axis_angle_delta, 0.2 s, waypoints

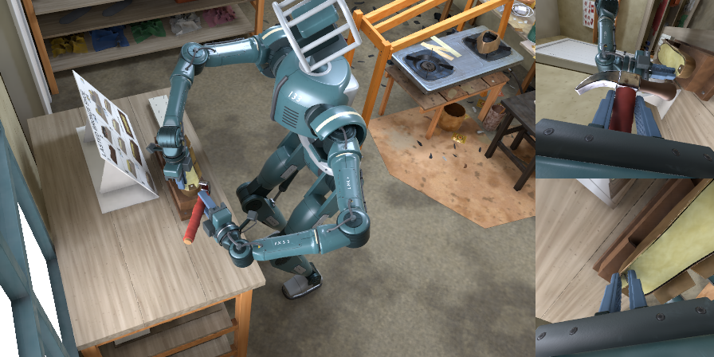R 491 51 105, -11 7 -99, -56 -83 0, 12. L 483 244 251, 17 -99 -1, 0 1 -100, 30. Base. Camera 763 1140 1476, -30 -57 -77, -91 40 7

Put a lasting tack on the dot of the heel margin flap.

right position: -0.1 0.0 -0.1; rotation: 0.44 0.88 0.16 0.1
left position: 0.0 0.0 0.1; rotation: -1.00 -0.03 0.00 0.2; gripper: 0.0
base: 0.0 0.0 0.0
